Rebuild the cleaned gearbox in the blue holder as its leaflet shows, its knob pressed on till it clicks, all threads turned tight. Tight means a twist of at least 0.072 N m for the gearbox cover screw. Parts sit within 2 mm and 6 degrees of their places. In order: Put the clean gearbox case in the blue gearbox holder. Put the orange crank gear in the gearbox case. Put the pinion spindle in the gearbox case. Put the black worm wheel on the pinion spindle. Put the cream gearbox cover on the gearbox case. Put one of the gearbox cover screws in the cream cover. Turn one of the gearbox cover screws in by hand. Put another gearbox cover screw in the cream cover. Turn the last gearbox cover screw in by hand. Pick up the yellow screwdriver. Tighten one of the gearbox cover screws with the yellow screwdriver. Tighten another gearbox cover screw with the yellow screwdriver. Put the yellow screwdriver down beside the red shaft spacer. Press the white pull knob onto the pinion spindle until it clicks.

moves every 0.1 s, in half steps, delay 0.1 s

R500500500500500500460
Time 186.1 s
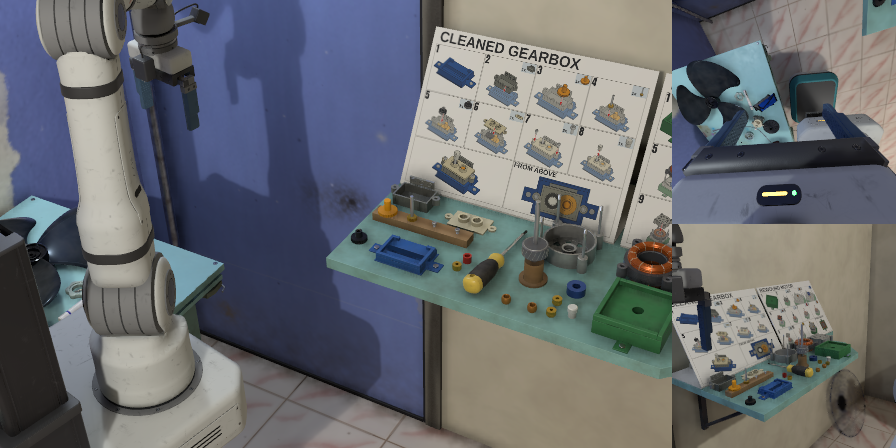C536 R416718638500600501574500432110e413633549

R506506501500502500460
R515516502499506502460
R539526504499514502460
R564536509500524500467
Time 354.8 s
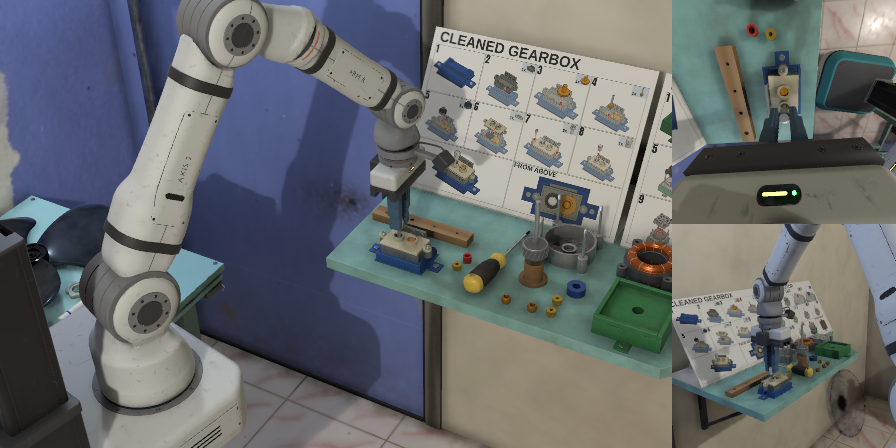C536 R511762614500600500450500414015e453647569

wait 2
R500502500
R500506500
R500508500
R500512500
R500514500
hold
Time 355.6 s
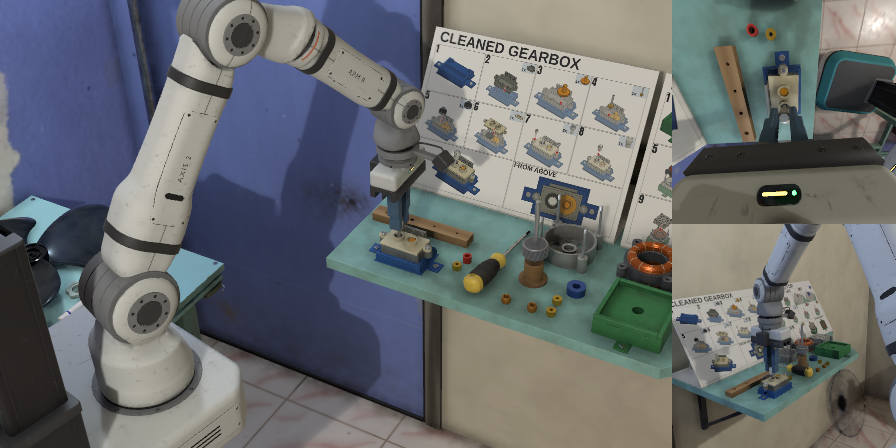C536 R511762614500600500450500414015e453647569

R500516500
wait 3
R500510500
R500504500
R500502500
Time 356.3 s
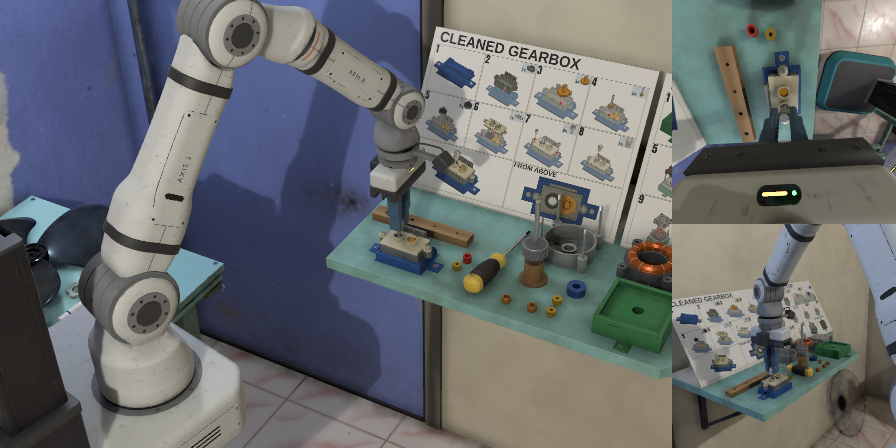C536 R511762614500600500450500414015e453647569

R500500500
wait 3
R498500499500500500510
R498500499500500500506
hold
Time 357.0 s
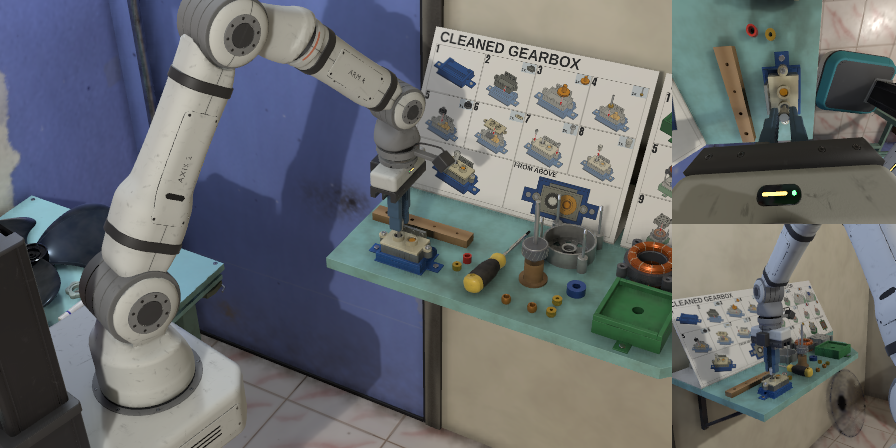C536 R511762614500600500450500414015e453647569

hold
hold
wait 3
R500484500
R498466499500500500540
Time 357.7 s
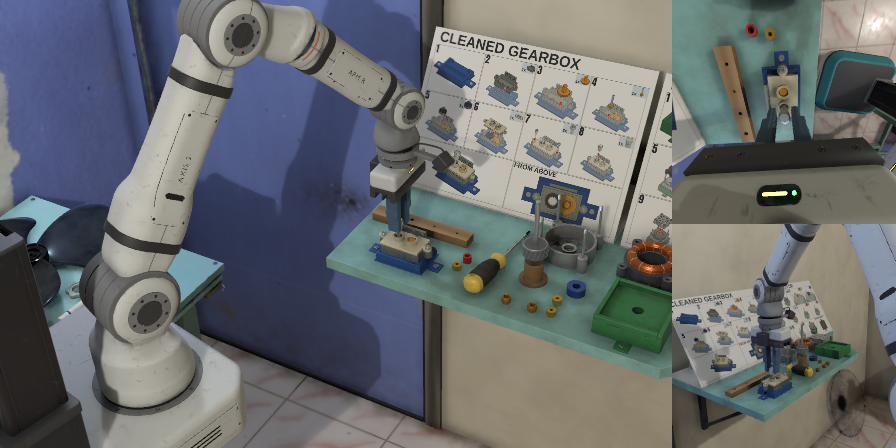C536 R511761614500600500450500414021e453646569

R492442493500500500540
R480426486500500500540
R465416473500500500540
R450418462500500500535
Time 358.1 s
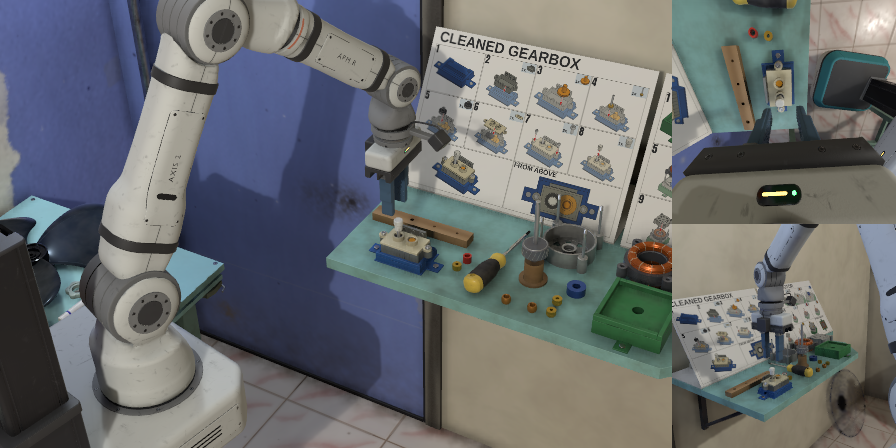C536 R507747611500600500450500414044e444641562

R454426464
R465438473
R480454486499500502500
R491470492
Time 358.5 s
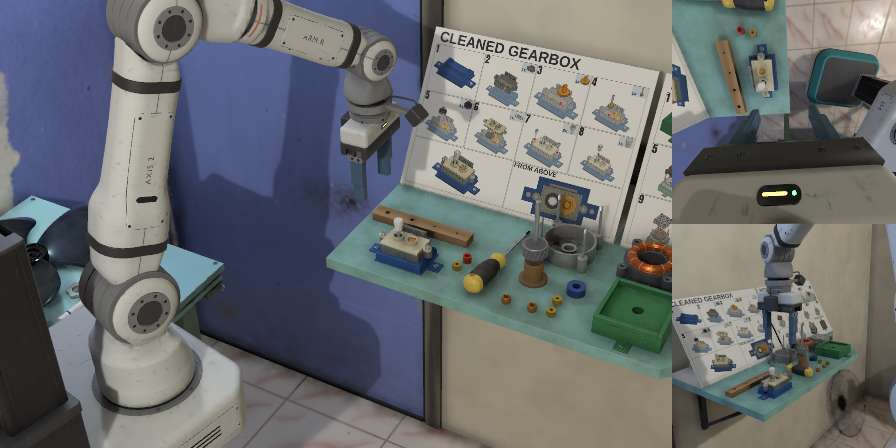C536 R499735605501600500450501414070e434637555

R497484498
hold
hold
hold
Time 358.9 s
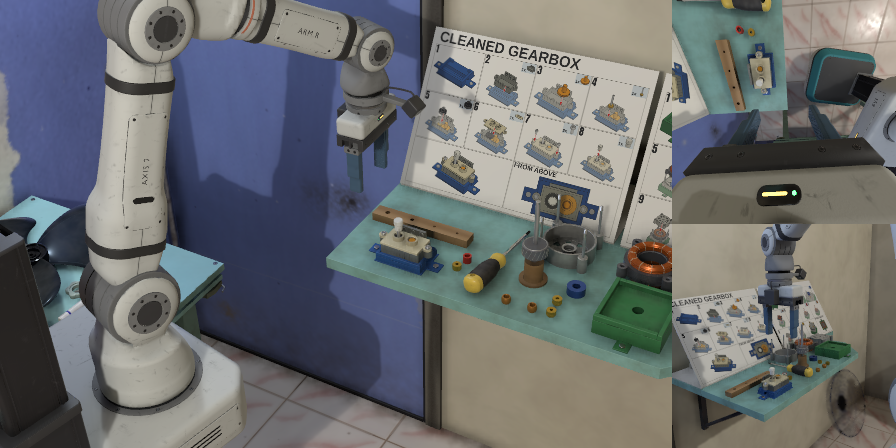C536 R499732605500600500450500414070e432636553

hold
hold
hold
hold
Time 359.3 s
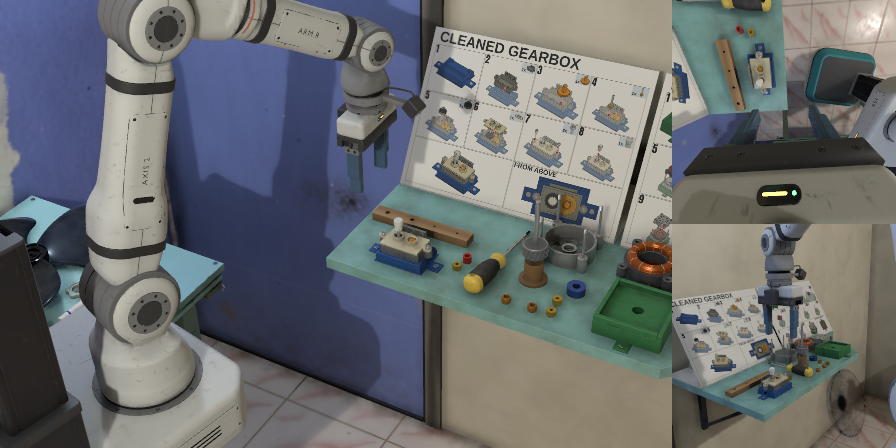C536 R499732605500600500450500414070e432636553

hold
hold
hold
hold
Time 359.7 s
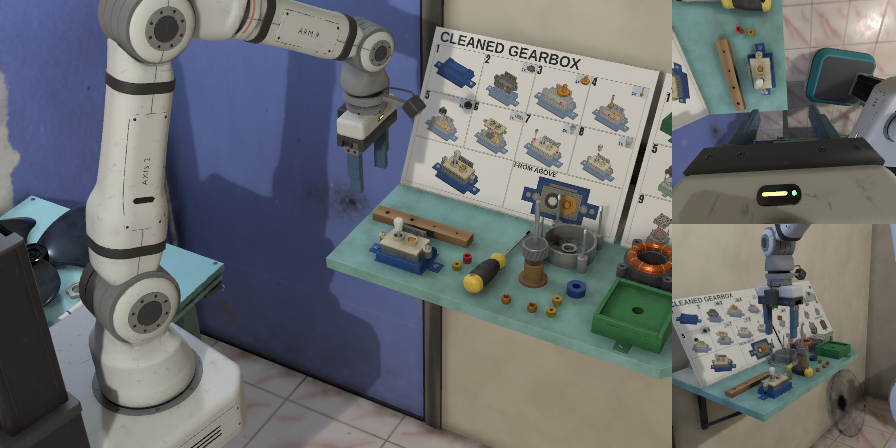C536 R499732605500600500450500414070e432636553

done
